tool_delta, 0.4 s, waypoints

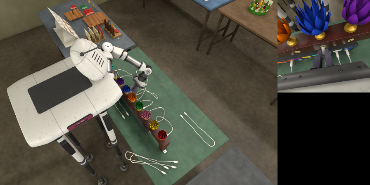R -79 1313 931, -58 72 -38, -55 0 83, 10. Base. Camera 2248, -2 82 57, 100 2 0

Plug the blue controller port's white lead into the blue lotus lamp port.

R511500510500500500490 B500500500
